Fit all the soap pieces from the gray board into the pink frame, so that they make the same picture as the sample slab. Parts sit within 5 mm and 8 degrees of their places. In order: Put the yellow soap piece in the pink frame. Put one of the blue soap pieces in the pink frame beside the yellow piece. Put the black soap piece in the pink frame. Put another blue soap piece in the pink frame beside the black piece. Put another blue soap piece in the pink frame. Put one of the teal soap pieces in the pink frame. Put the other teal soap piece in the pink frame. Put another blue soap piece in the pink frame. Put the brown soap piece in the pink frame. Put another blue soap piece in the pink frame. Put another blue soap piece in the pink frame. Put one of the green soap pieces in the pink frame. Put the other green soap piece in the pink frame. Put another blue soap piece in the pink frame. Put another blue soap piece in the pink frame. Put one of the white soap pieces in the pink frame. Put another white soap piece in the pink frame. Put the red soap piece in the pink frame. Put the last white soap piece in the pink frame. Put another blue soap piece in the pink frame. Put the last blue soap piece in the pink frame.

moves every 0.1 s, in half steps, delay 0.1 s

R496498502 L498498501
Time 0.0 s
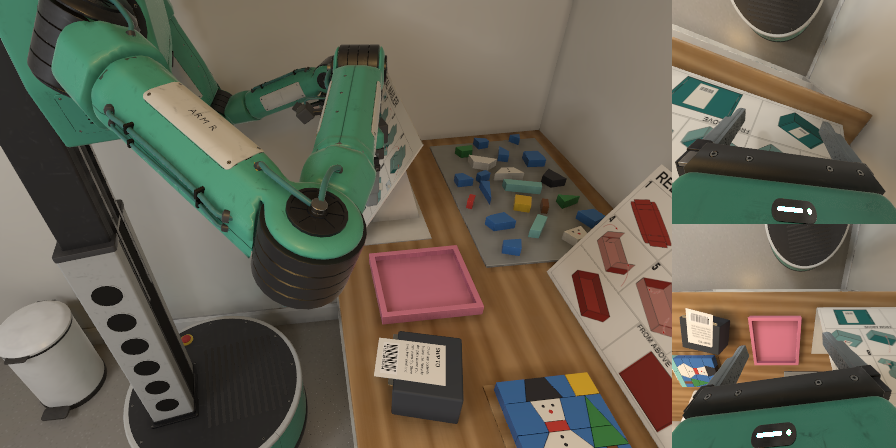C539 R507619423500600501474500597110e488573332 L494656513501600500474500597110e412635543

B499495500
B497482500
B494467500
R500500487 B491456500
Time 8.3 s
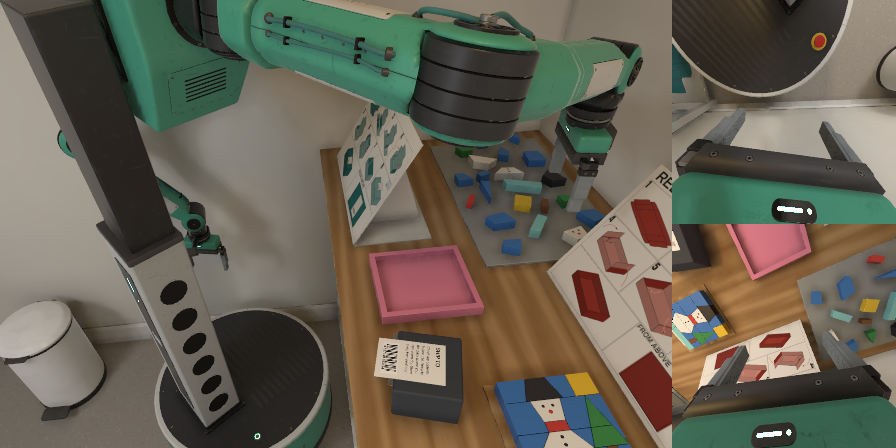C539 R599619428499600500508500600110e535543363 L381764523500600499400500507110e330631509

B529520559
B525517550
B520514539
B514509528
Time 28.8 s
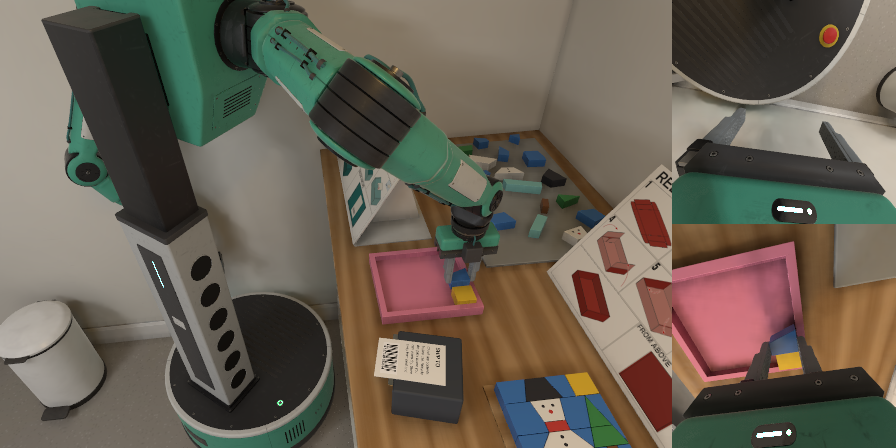C539 R557675412500600500600500508039e506557366 L372785533500600500401500489110e326652509

R502512499
R500504500
R500500500
hold
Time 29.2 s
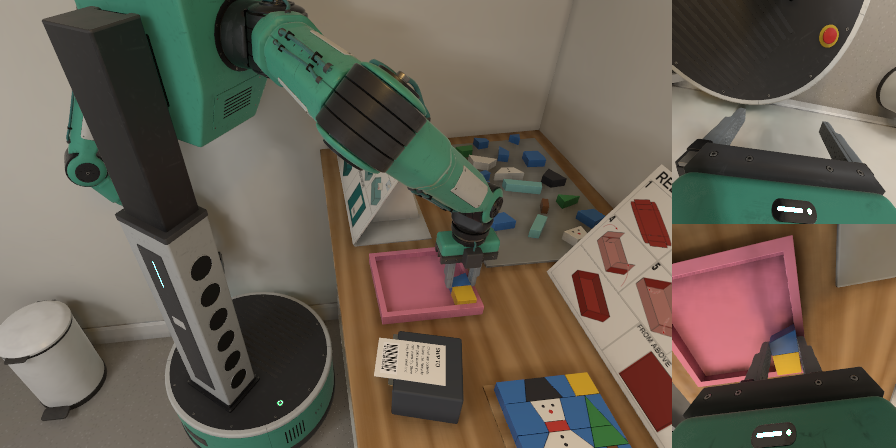C539 R557677412500600500600500508039e507558367 L372785533500600500401500489110e326652509

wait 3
R498498501500500500510
R498498501500500500506
hold
hold
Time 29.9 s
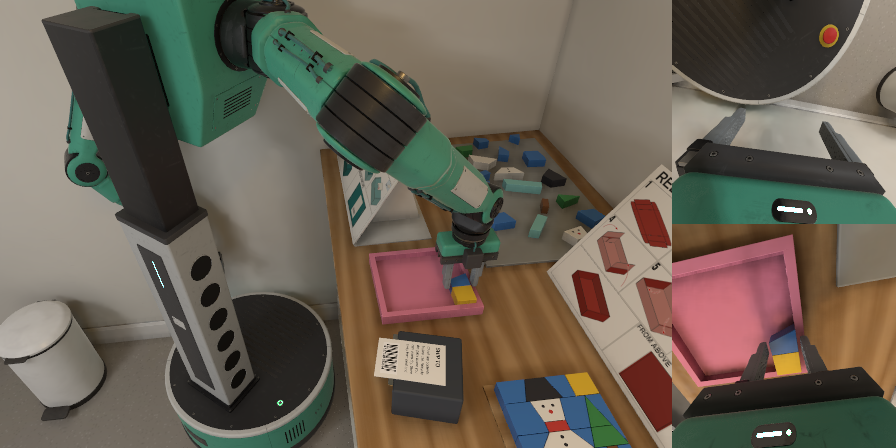C539 R557677412500600500600500508045e507558367 L372785533500600500401500489110e326652509

hold
hold
R499480503500500500504
R501464502
R504466507
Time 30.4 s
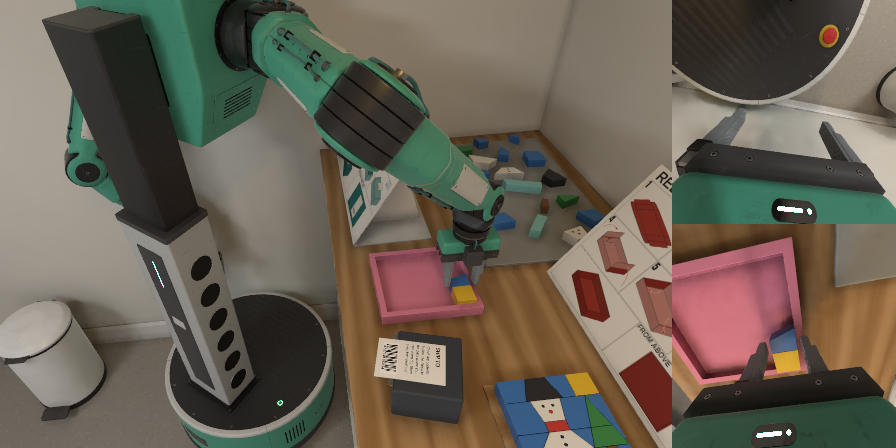C539 R557673412500600500600500508049e505556366 L372785533500600500401500489110e326652509

R510478515499498498500
R526484532500496500500e523510508
R542486550500494500500e542516516
R562492571500490500500e570520529
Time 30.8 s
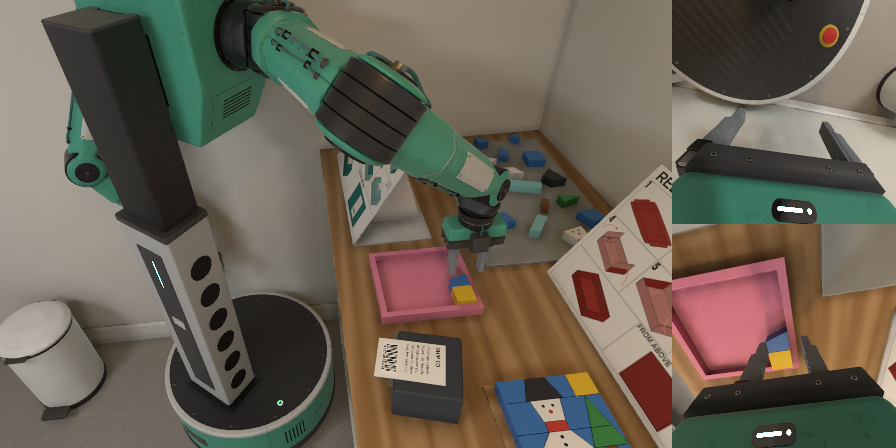C539 R561670416500600500600500510049e507556367 L372785533500600500401500489110e326652509

R574496585500488500500e588524542
R580498591500488500500e592526551
R582498590500490500500e592522558
R582498590499488498500e591518565
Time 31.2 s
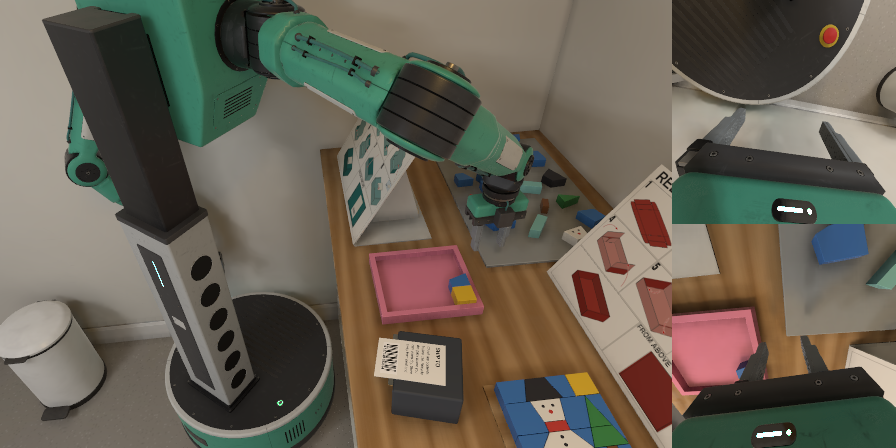C539 R580669437499600500598501519049e529562379 L372785533500600500401500489110e326652509

R579498589499488498500e585516570
R579496589500488500500e579516576
R581496588502488499500
R581498588501488497500
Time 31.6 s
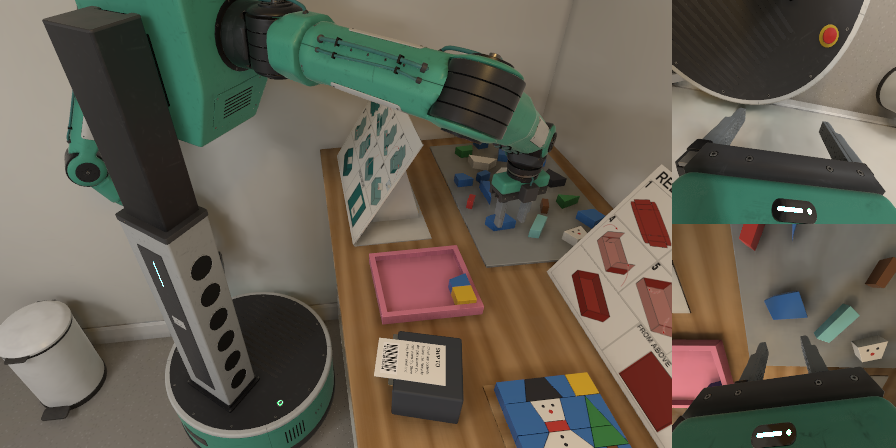C539 R598669456499600500596500528049e547565395 L372785533500600500401500489110e326652509

R578498588499490498500
R577496590500490500500
R577498590500488500500
R578498592501488497500
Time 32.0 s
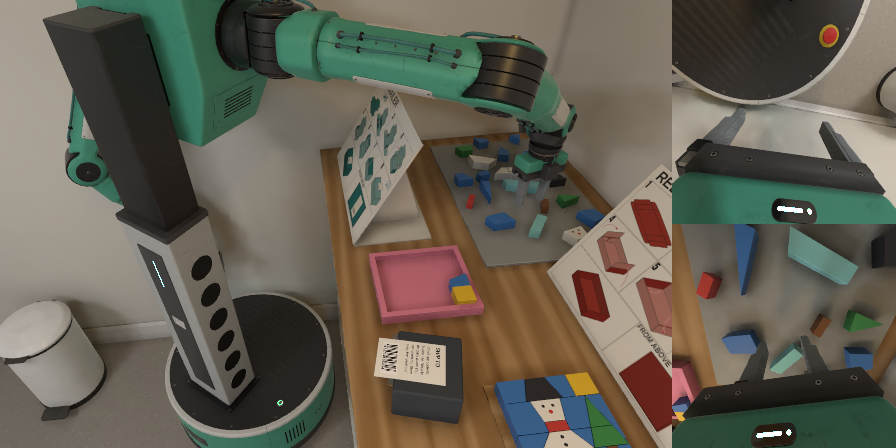C539 R616669476499600500593501536049e561567417 L372785533500600500401500489110e326652509

R575496591501488497500e543508611
R573496590499488498500
R573494590499488498500
R559498577500490500500
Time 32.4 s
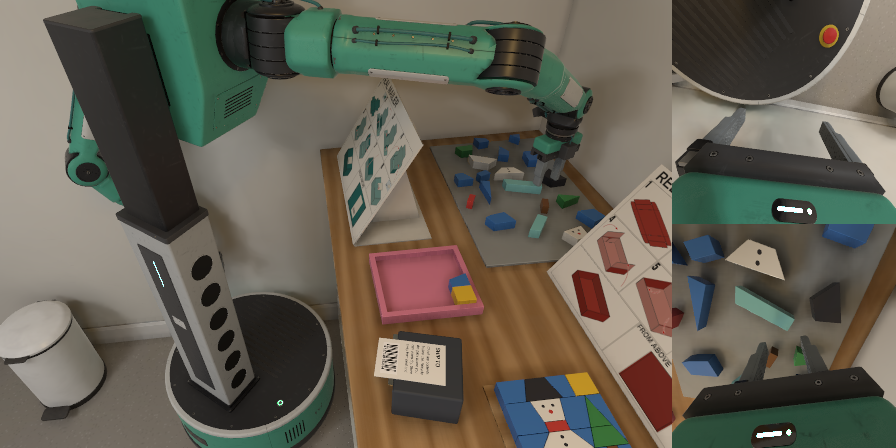C539 R632669496499600499590501544049e569570443 L372785533500600499401500489110e326652509

R546498562502492499500
R530502539
R518506525501498497500
R508510511499498498500
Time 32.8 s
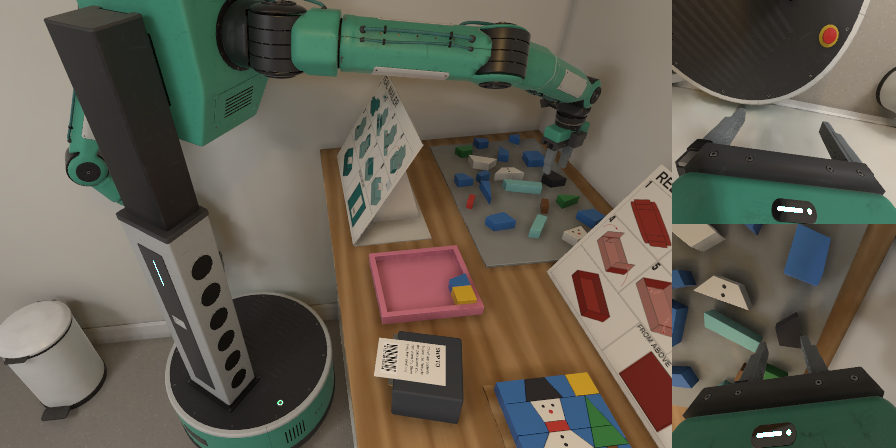C539 R640670506499600500588500547049e570576458 L372785533500600500401500489110e326652509

R503512505
hold
R497500499
hold
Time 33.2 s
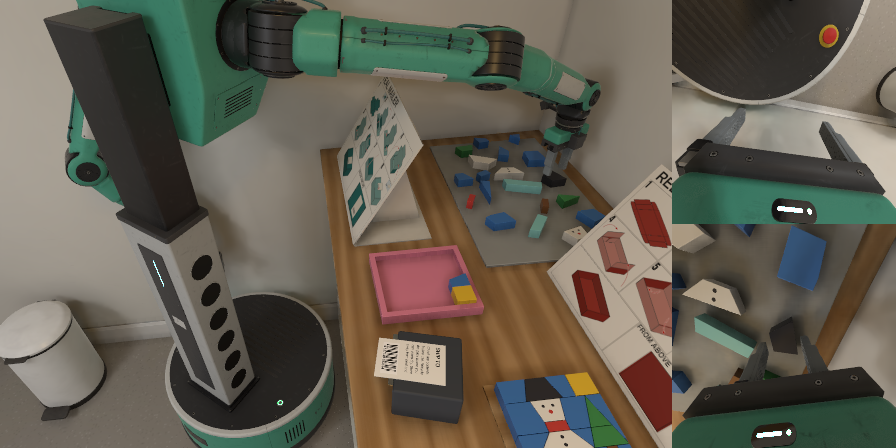C539 R641672507500600500588500548049e570577460 L372785533500600500401500489110e326652509

hold
hold
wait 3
R495494498
hold
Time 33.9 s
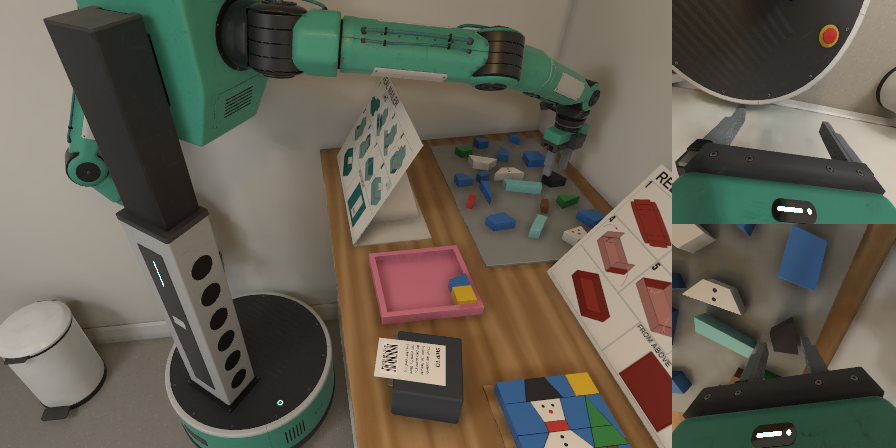C539 R641672507500600500588500548049e570577460 L372785533500600500401500489110e326652509

hold
hold
R497506499
R496514497
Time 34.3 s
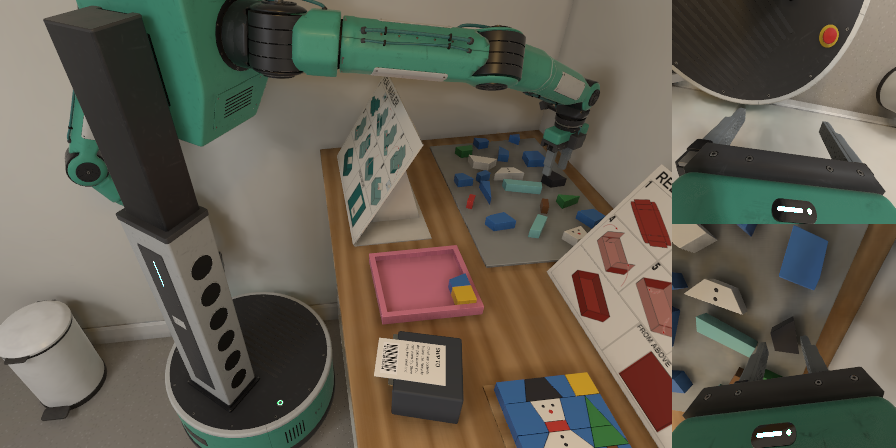C539 R640672507500600500588500548049e570577460 L372785533500600500401500489110e326652509

R496520497
R497520499
R498512501
R497502499
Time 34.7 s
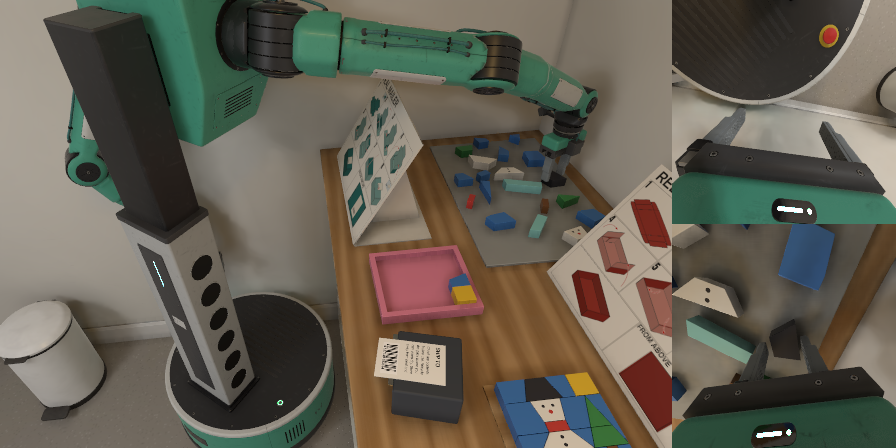C539 R640676506500600500588500548049e570580461 L372785533500600500401500489110e326652509

hold
hold
hold
hold
R497496499500500500484
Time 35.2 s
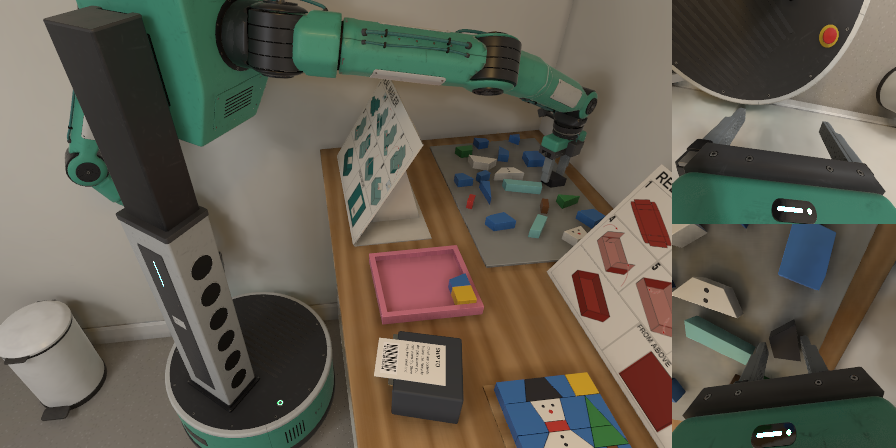C539 R640677506500600500588500548049e570580462 L372785533500600500401500489110e326652509

hold
hold
hold
hold
R497496499500500500493
R497496499500500500504
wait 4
R496466500
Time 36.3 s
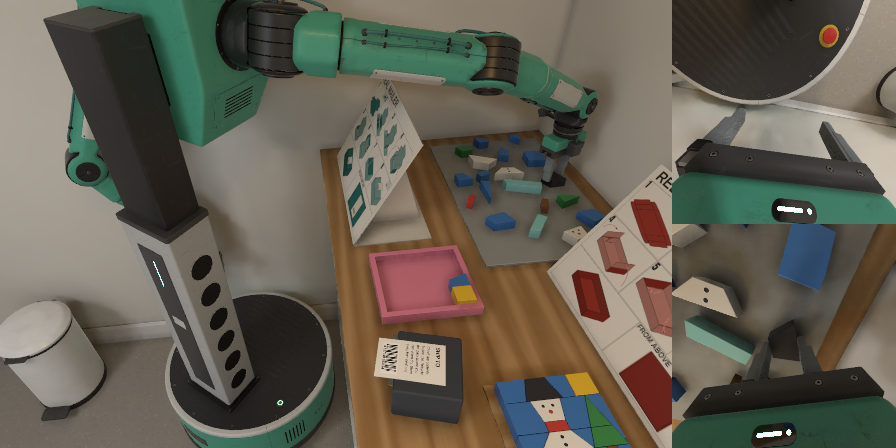C539 R641677506499600500588501548039e570580462 L372785533500600500401500489110e326652509

R496438500
R492446493502506499500
R485470485500514500500
R473484471500532500500
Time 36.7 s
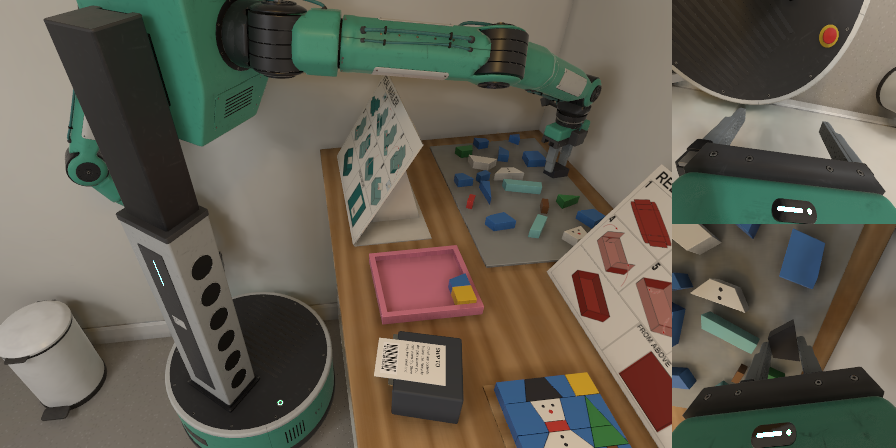C539 R639668505500600500589500545039e570574455 L372785533500600500401500489110e326652509

R458486454500552500500e498470431
R438490433500574500500e488462405
R425492422500590500500
R418496417500598500500
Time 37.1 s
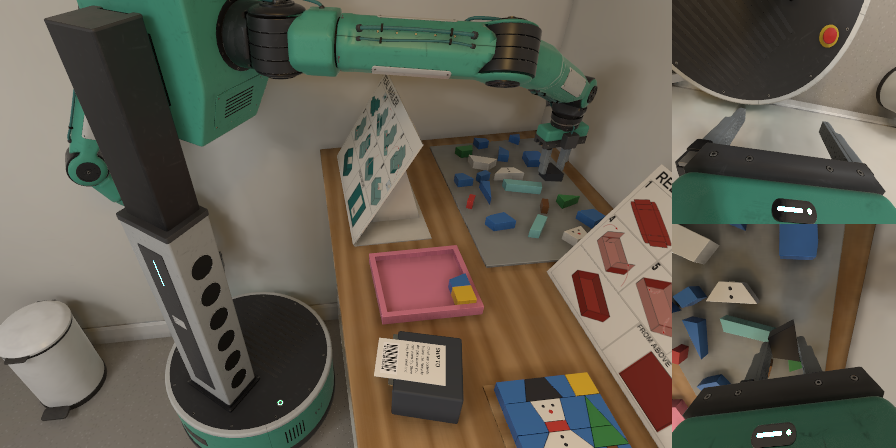C539 R632666497500600500599500511039e569568441 L372785533500600499401500489110e326652509

R418498417500600500500
R418498417500598500500
R416498418500598500500
R415498421498600501500
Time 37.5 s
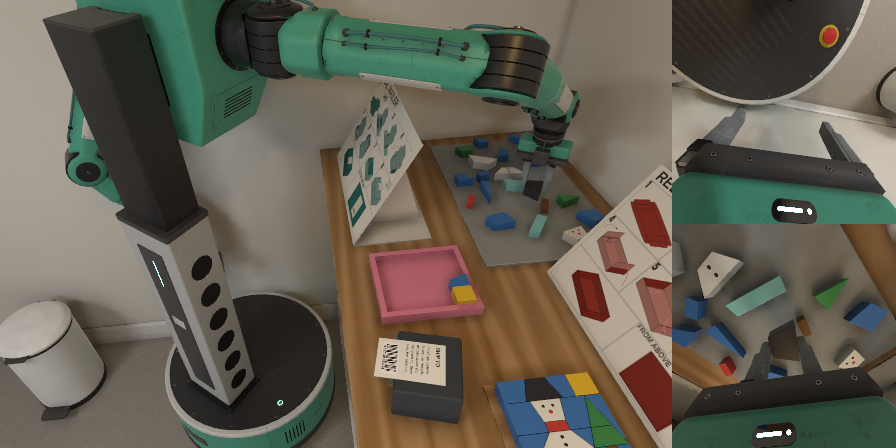C539 R612666476500600500576500435039e558566411 L372785533500600500401500489110e326652509

R415498421498600501500
R415496421500598500500e430504410
R415496421500598500500e424508411
R416498422500598500500e425504422
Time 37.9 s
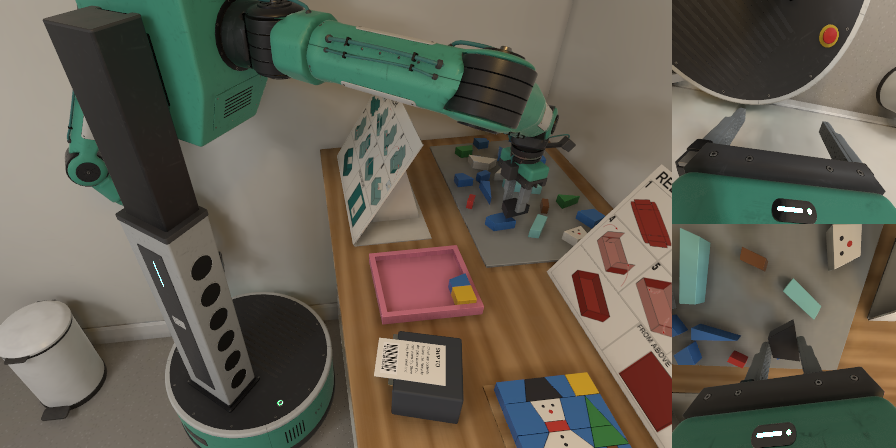C539 R597666461500600500520500402039e548566396 L372785533500600500401500489110e326652509

R416500422498600501500e420496427
R413498422498600501500e413498430
R414498423500598500500e405496432
R416498422500598500500e399498438
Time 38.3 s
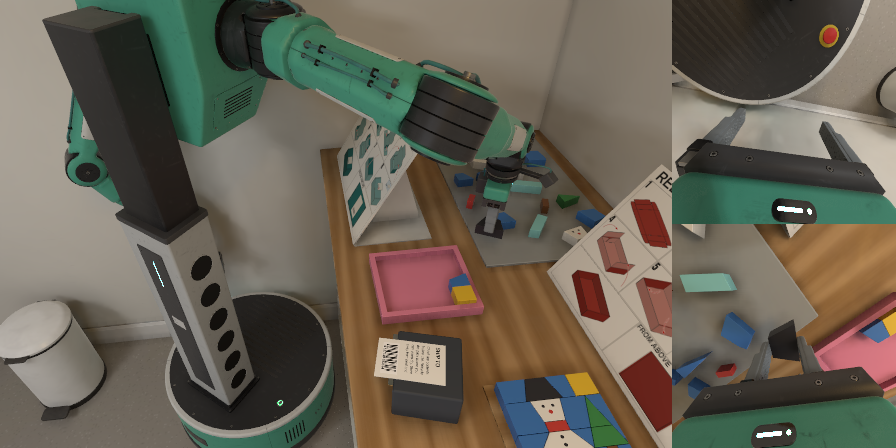C539 R576666442500600500441500419039e524566375 L372785533500600500401500489110e326652509

R419498423500596500500e393500443
R429498434498582501500e408502458
R443500449498566501500e422502469
R462504466498546501500
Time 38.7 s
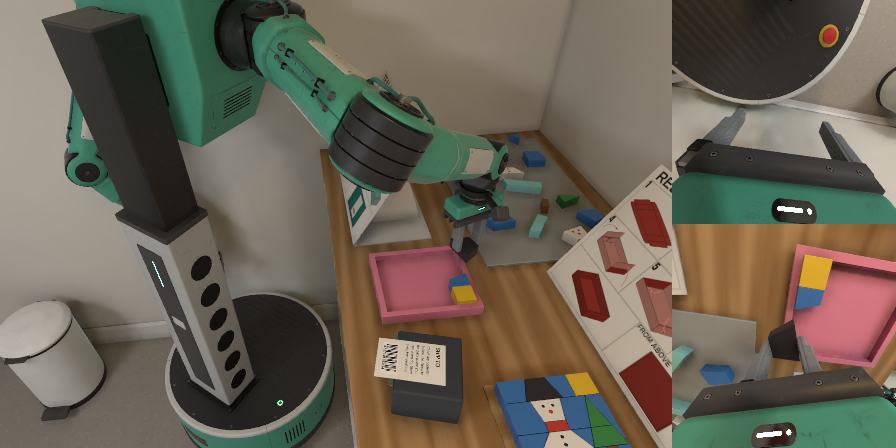C539 R561666428500600500406500466039e508566367 L372785533500600500401500489110e326652509

R475506479500528500500
R487510489500514500500
R494512497500506500500
hold
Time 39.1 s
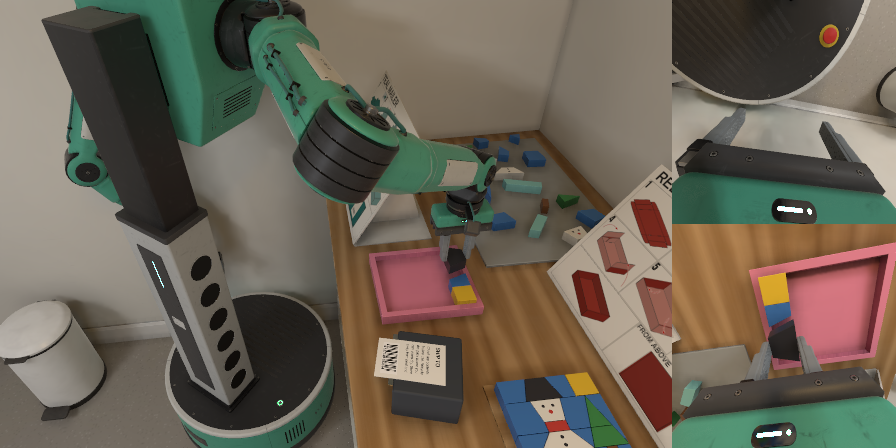C539 R555668422500600500400500491039e500567364 L372785533500600500401500489110e326652509

R498500501
hold
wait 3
R501498502
R502500504
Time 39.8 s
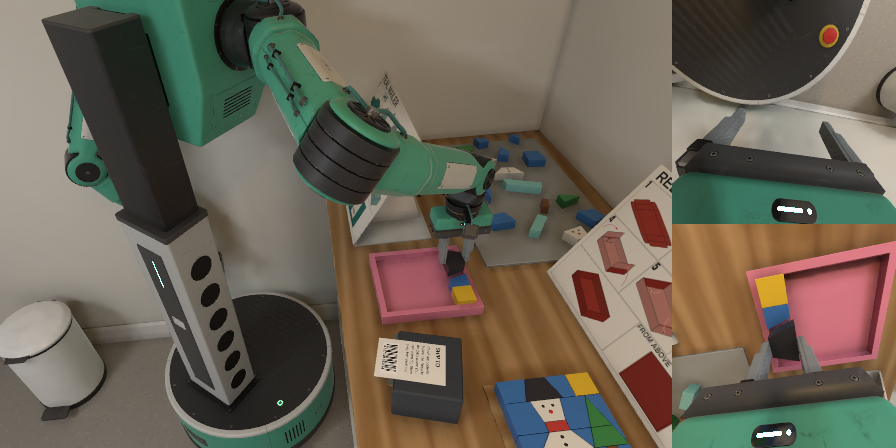C539 R555669422500600500400500491039e500567364 L372785533500600500401500489110e326652509

hold
hold
hold
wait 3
R499500503500502500500
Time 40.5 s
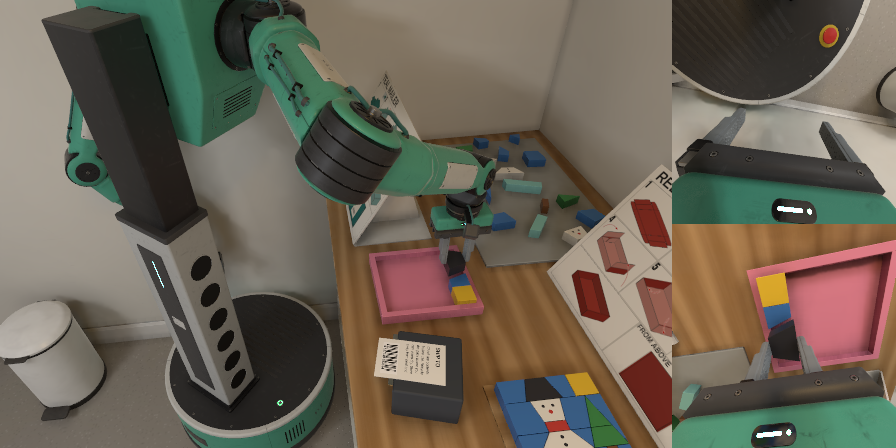C539 R556669422500600500400500491039e500567364 L372785533500600500401500489110e326652509

R499502503
R499506503
R498510501
R498516501
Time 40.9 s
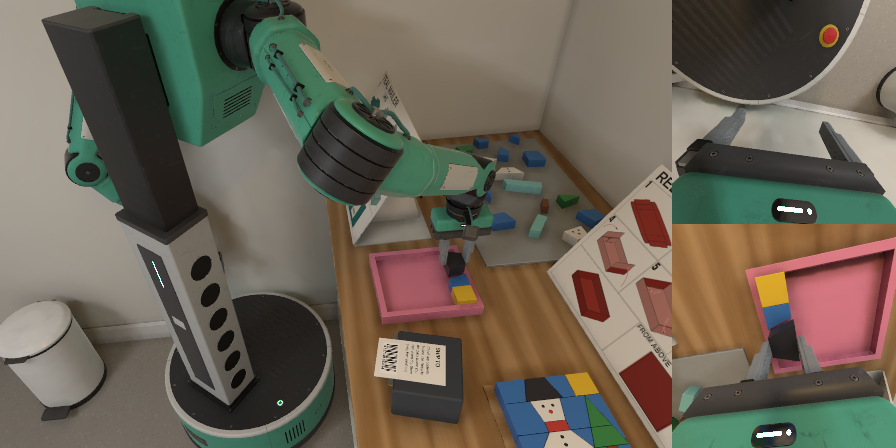C539 R556671422500600500400500492039e501568365 L372785533500600500401500489110e326652509

R499520503
R500522500
R501520497
R502512499e503508501
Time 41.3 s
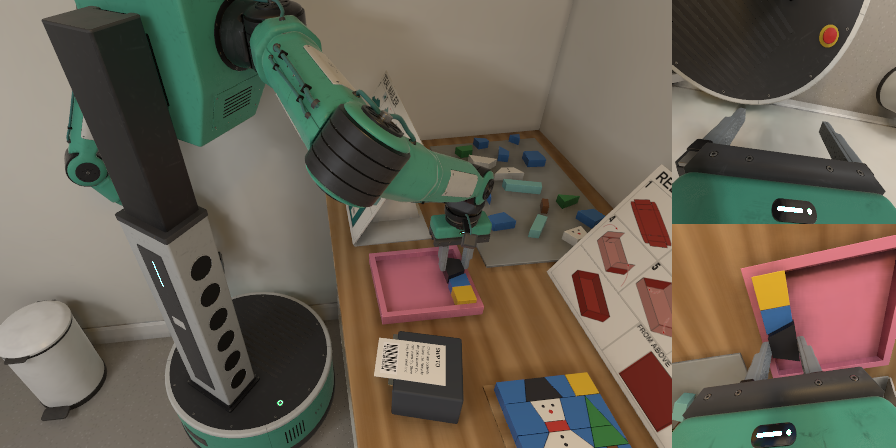C539 R556676422500600500400500492039e503569365 L372785533500600500401500489110e326652509

R500504500e497508499
R500500500
hold
hold
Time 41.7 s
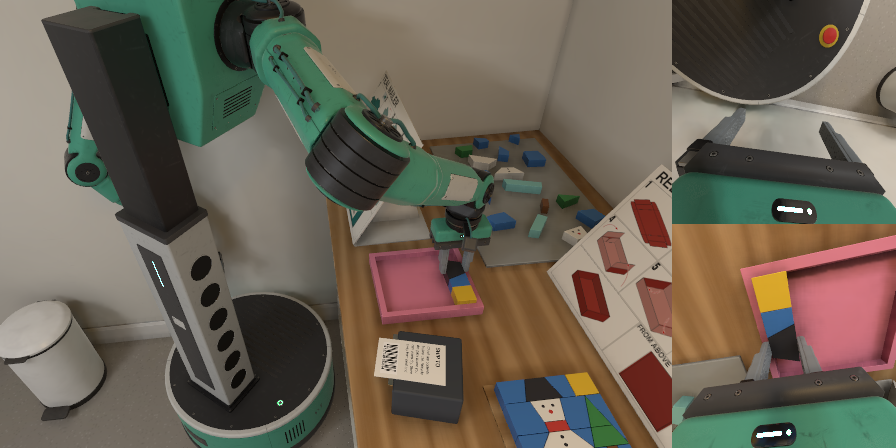C539 R556677422500600501400500492039e503570365 L372785532500600500401500489110e326652509

L500500500
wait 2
R498500501497500499510
R498500501497500499505
R501500502500500500500
R501498502
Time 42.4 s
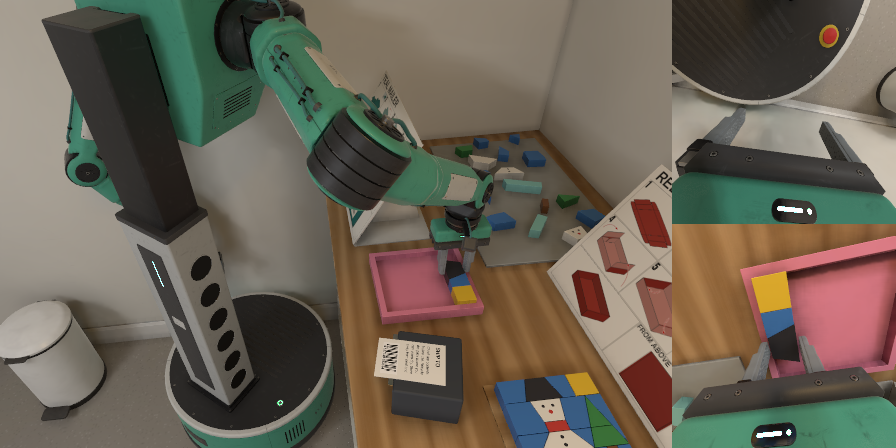C539 R556677422500600500400500492044e503570366 L372785532500600500401500489110e326652509

hold
hold
hold
R498480501500500500504
R499462503
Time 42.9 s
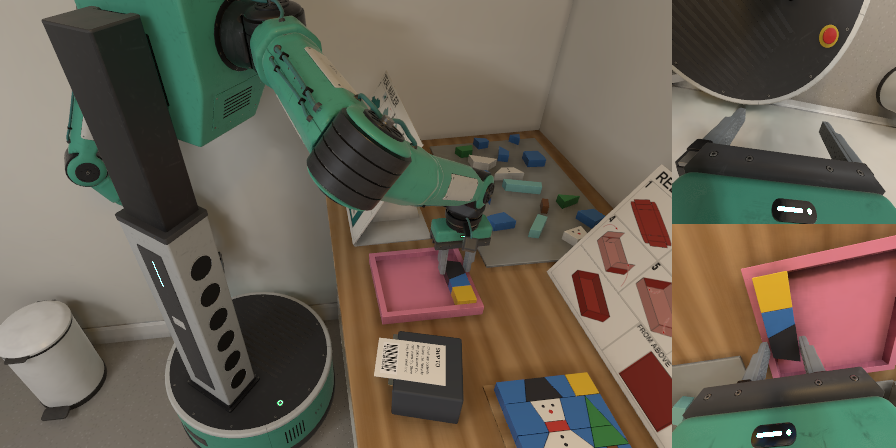C539 R557675422500600500400500492048e503570365 L372785532500600500401500489110e326652509

R504464507
R512478514
R531486533500496500500e533508512
R549488551500492500500e557514522
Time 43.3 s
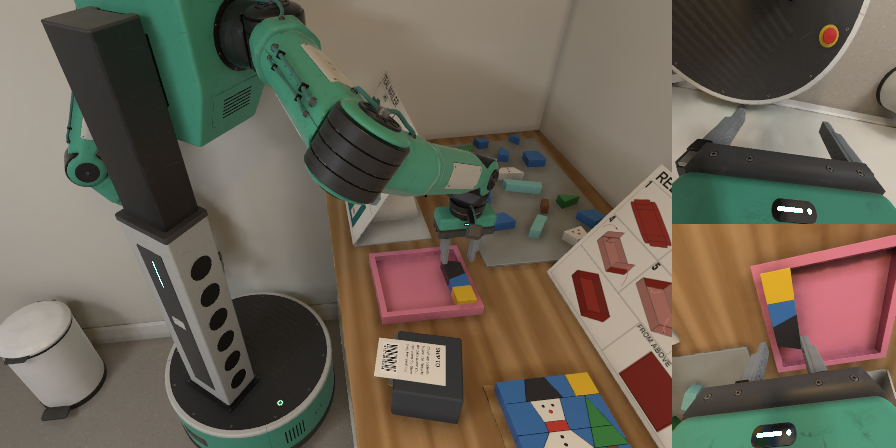C539 R560670425500600500400500491048e505569366 L372785532500600500401500489110e326652509

R570492572498488501500e589516539
R584496587500486500500e608510554
R593498591500486500500e616508570
R595498590500486500500e610500575
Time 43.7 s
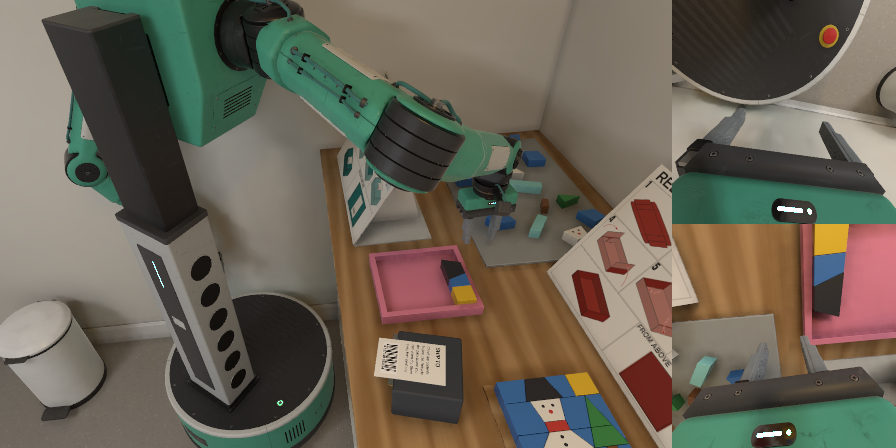C539 R577669442499600500402499481048e527571377 L372785533500600500401500489110e326652509

R600496585499486498500e609482587
R602496577499486498500e604470594
R607496570500488500500e593476598
R611498561502488499500
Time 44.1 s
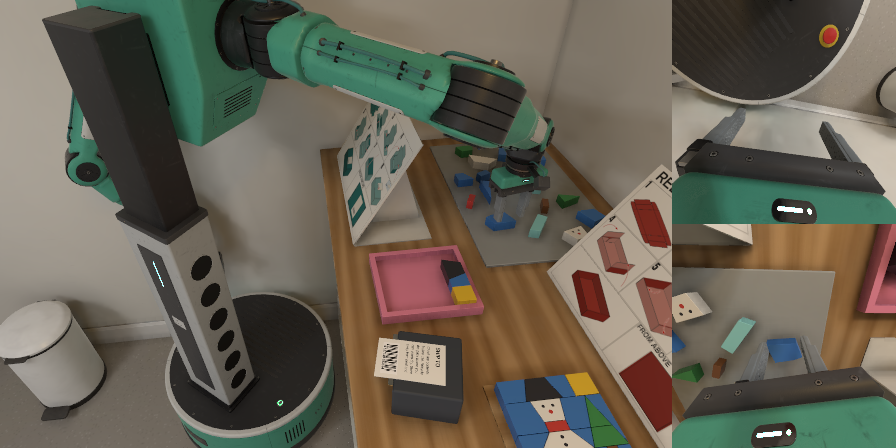C539 R600669459499600499404499472048e549567398 L372785533500600500401500489110e326652509

R618496548501486497500
R623498532499486498500
R627498514500486500500
R624496500502486499500
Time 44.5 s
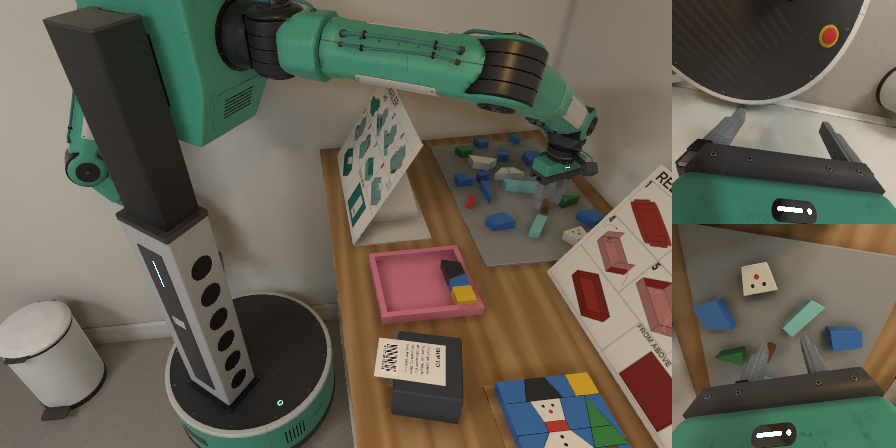C539 R627669467499600500408499462048e563567420 L372785533500600500401500489110e326652509

R606494487501488497500
R585496480498492496500
R555500480499494498500
R533506485499496498500
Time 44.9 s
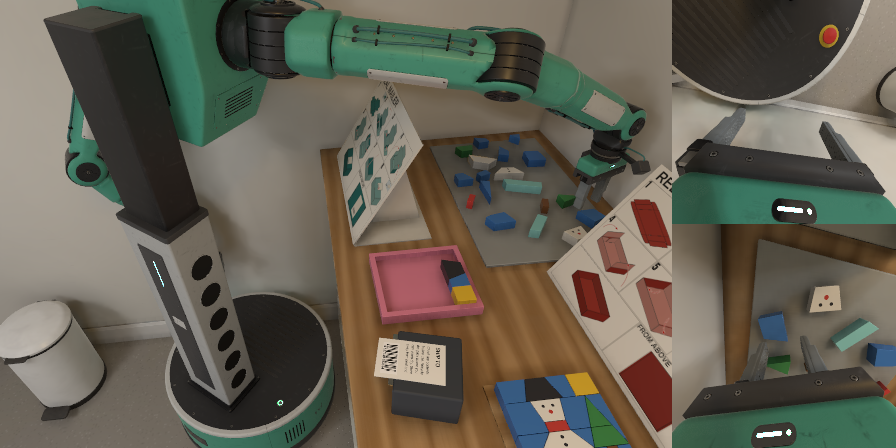C539 R646669465499600500411499455048e568572437 L372785533500600499401500489110e326652509

R517510489499498498500
R505512493
R500506496
hold
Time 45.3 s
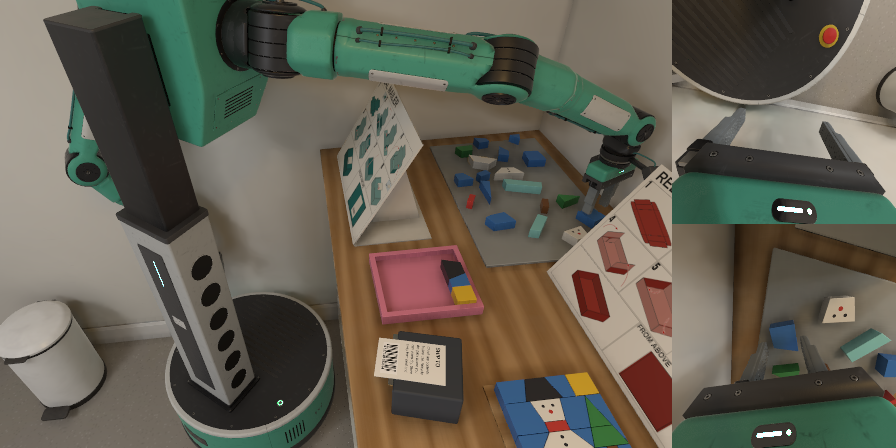C539 R649672464499600500411499454048e569575441 L372785533500600500401500489110e326652509

hold
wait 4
R496494497
hold
R495496498
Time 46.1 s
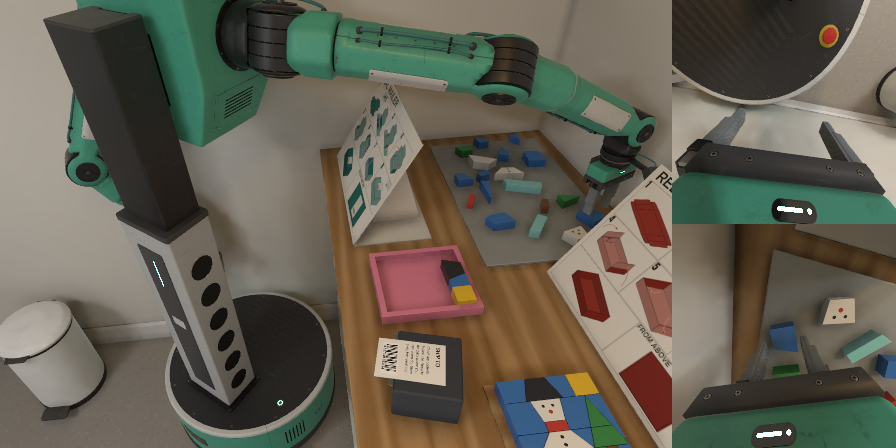C539 R649671463500600500411500454048e569575440 L372785533500600500401500489110e326652509

hold
R497496499
R497498499
R497506499
R497516499
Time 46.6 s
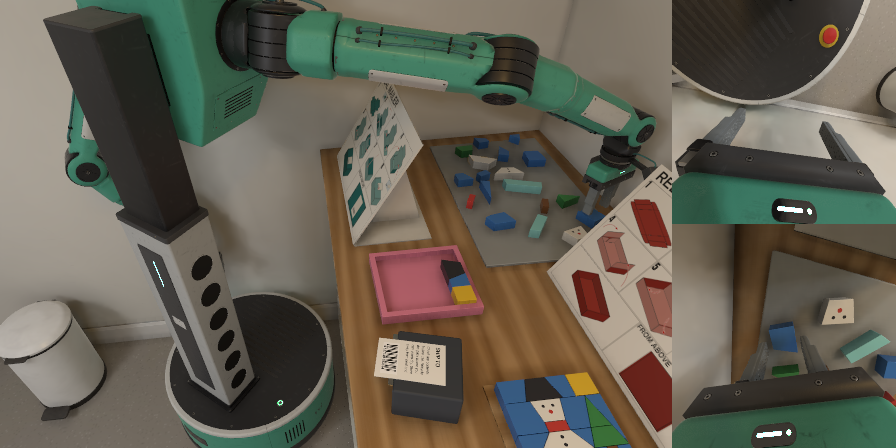C539 R649672463500600500411500454048e568575440 L372785533500600500401500489110e326652509

R496522500
R496520500
R497510499
R496502497
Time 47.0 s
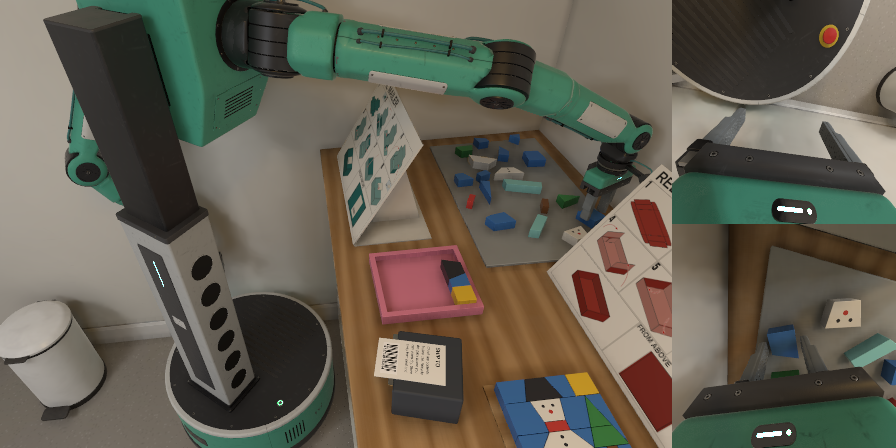C539 R649677463500600500411500454048e569579443 L372785533500600500401500489110e326652509

hold
hold
hold
R497496499500500500485
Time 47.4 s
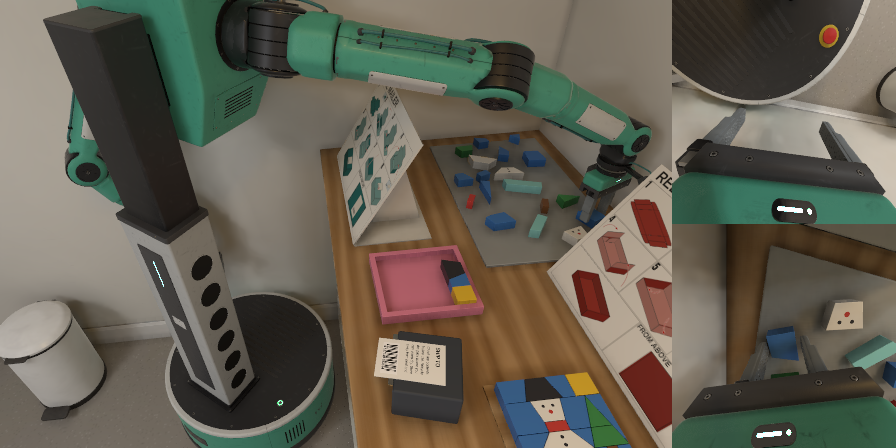C539 R649677463500600500411500454048e568579443 L372785533500600500401500489110e326652509

hold
hold
hold
hold
R496496500500500500493
R496496500500500500504
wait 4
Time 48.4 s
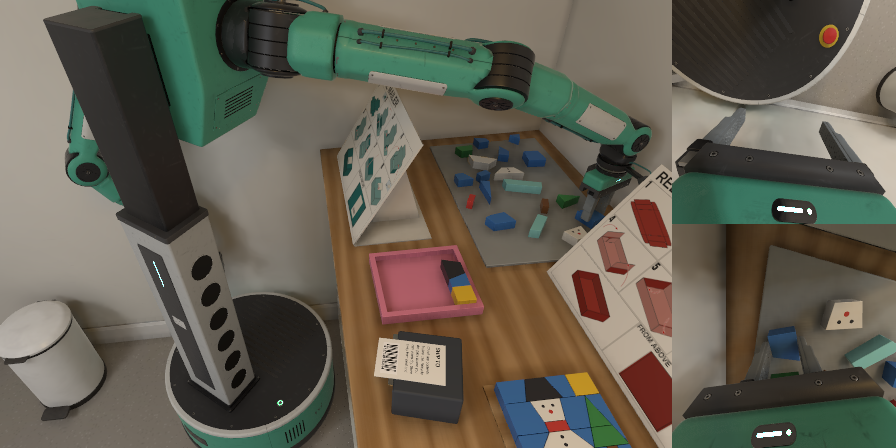C539 R648677463499600500411499454039e569578443 L372785533500600500401500489110e326652509

R498466501
R497438499e498456474
R489446497502494499500
R478470496500486500500
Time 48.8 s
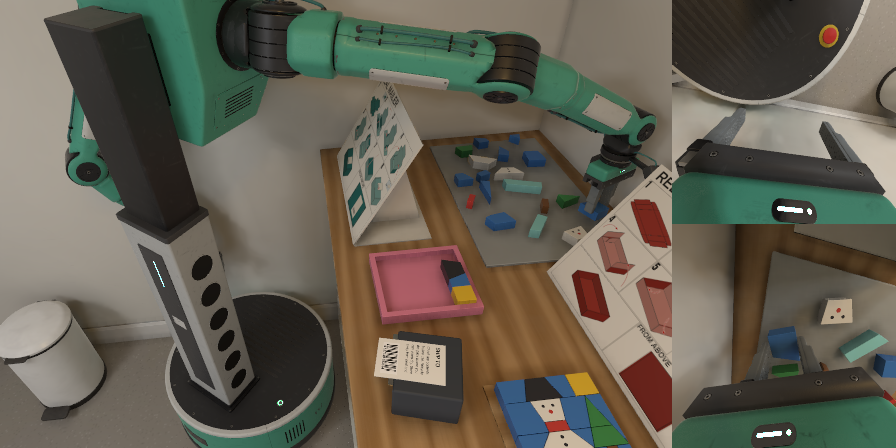C539 R648668463500600500412500453039e568572437 L372785533500600500401500489110e326652509

R459484490500468500500
R437486484500448500500
R410490475501428502500
R391492469501412502500
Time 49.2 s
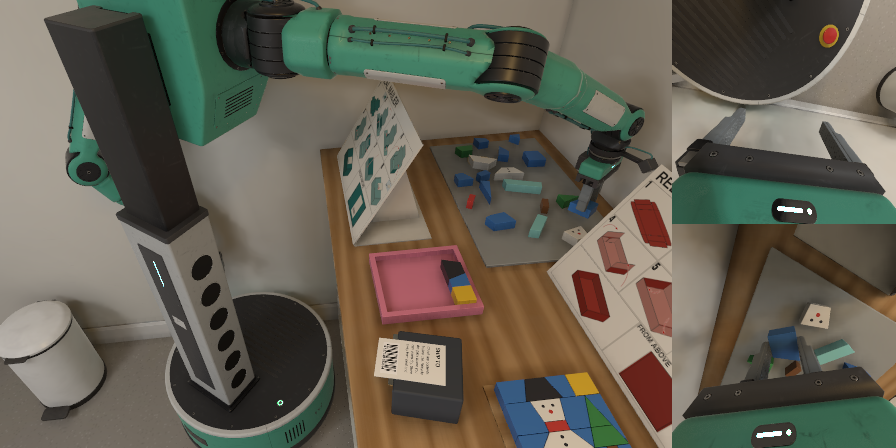C539 R635666460500600499435500424039e563567420 L372785533500600500401500489110e326652509

R382496465501406502500
R382498465501404502500
R385498466501404502500e434502410
R384498464501404502500e433504416
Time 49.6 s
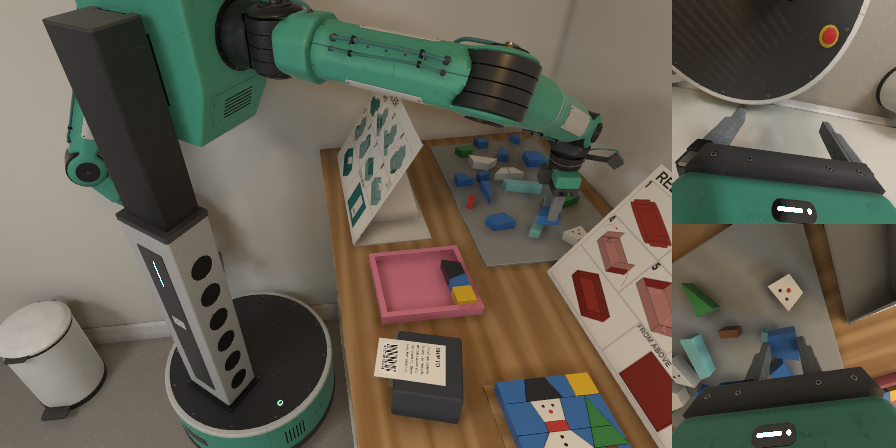C539 R611666452501600500501500400039e549566398 L372785533500600500401500489110e326652509

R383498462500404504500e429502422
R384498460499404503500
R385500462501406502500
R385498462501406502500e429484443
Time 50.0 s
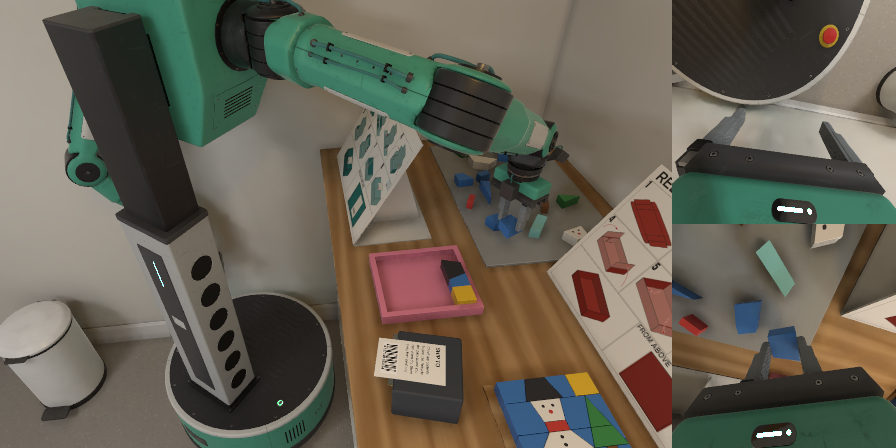C539 R586666444501600500567499425039e534565382 L372785533500600500401500489110e326652509

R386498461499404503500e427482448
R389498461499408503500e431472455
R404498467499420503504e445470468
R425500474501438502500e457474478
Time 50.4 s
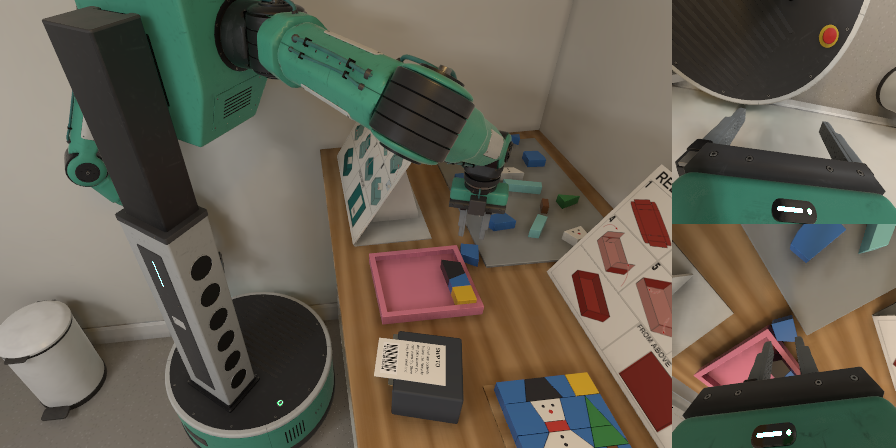C539 R565666437501600500597499477033e522561374 L372785532500600500401500489110e326652509

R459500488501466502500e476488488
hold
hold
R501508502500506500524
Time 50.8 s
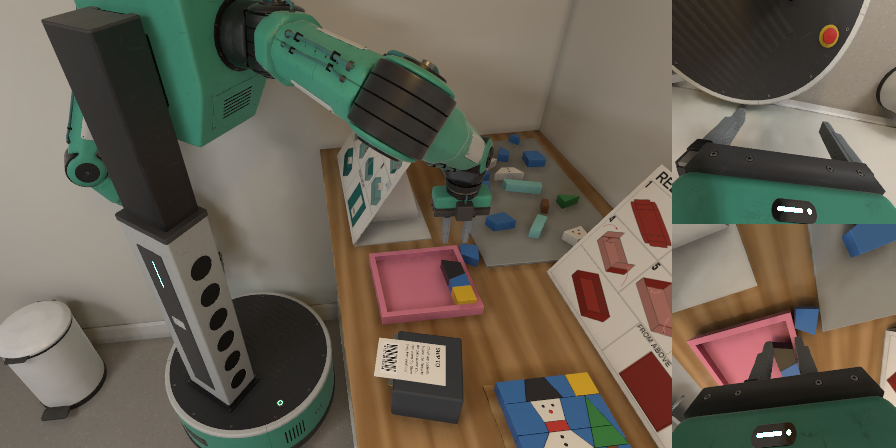C539 R558666434500600500600500498032e516558371 L372785532500600500401500489110e326652509

R501516502500514500500
R504512503500534500500
R510504502500554500500e499516498
R515498503500574500500e500520500
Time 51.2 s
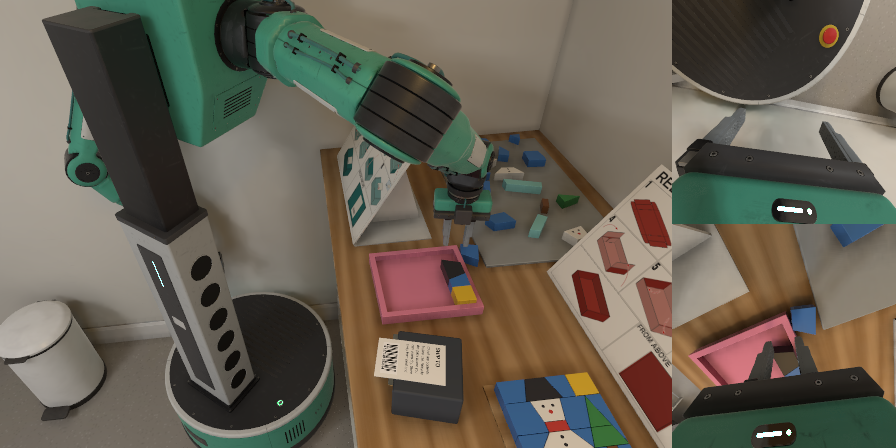C539 R560669435500600500597500474039e517560371 L372785533500600500401500489110e326652509

R519498506500590500500e503526501
R522498507499598498500e500526500
R521498505497598499500e500526500
R521498505498598501500e503522501
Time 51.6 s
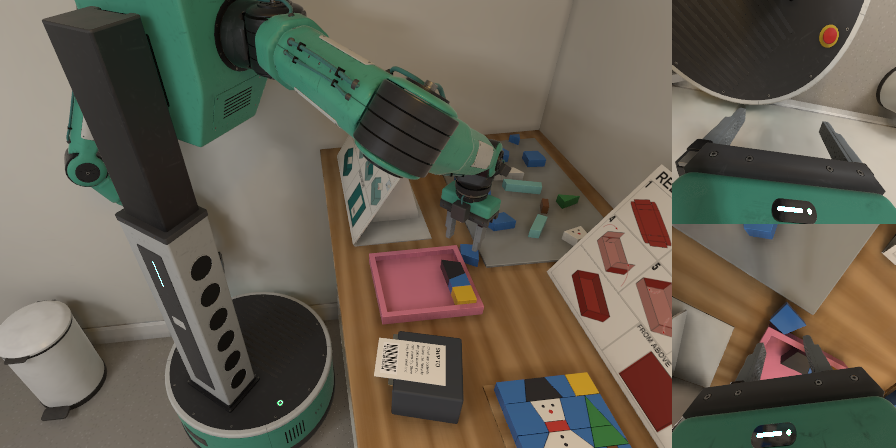C539 R564669436500600500564500423056e517564371 L372785532500600500401500489110e326652509

R521498505499600498500e505524504
R519498506499598498500e501524502
R519498506499596498500e501524502
R516502505500582500500e505520504
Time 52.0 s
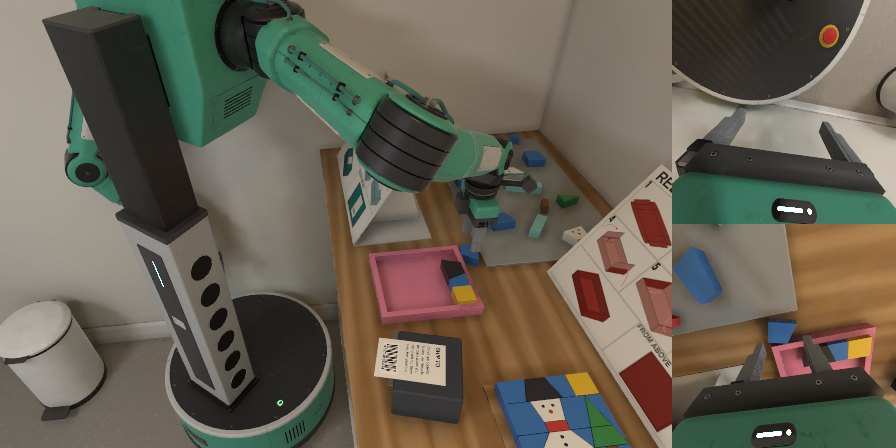C539 R568669436500600500496500400056e518569372 L372785532500600500401500489110e326653509

R514506504500566500500e507514505
R509512504499546498500e511512508
R505516504499528498500e511510508
R503516501500514500500
